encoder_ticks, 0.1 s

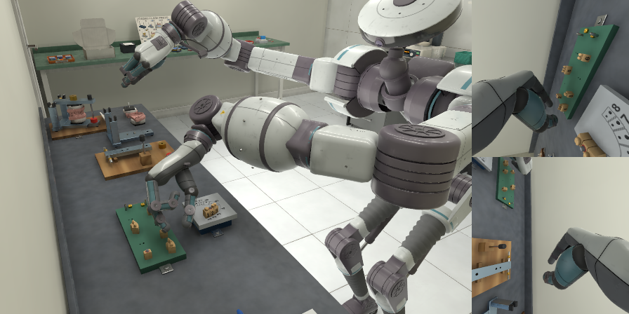R joints 131 70 -69 111 63 -66 -13, 807 -407 259, 53 -47 -70, 72 69 9, 10, tips 21 37 153, 23 80 155, 9 55 93. L joints 133 22 -96 97 38 -103 47, 859 68 74, 15 69 -71, -99 13 -8, 10, tips 21 -36 153, 23 -79 155, 9 -54 93. Torso joints 268. Base. Camera 1046 670 527, -43 -79 -44, -88 48 0
3543,2842,1258,3310,2762,1297,1899,10,21,37,153,23,80,155,9,55,93,3562,2301,961,3149,2485,878,2588,10,21,-36,153,23,-79,155,9,-54,93,268,0,0,2048

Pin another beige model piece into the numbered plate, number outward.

3542,2842,1258,3311,2762,1298,1899,10,21,36,153,23,80,155,9,55,93,3552,2270,954,3083,2485,845,2617,11,21,-36,153,23,-79,155,9,-55,93,269,0,0,2048
